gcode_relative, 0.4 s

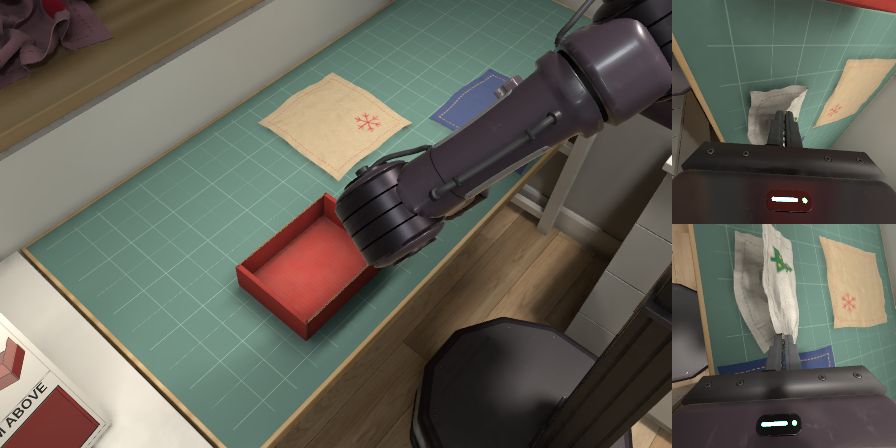R 357 -134 68, 42 45 -79, 90 -8 43, 3. L 351 71 72, 46 -33 -83, 88 4 47, 2. Base. Camera -25 783 979, 39 -47 -79, -74 -67 3

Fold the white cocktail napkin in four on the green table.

T1 G91 G1 X-16.7 Y-1.7 Z-24.7 A-0.7 B-6.1 C-3.0 S5.9
T2 G91 G1 X-19.6 Y-3.1 Z-25.6 A0.9 B-7.0 C2.5 S0.0
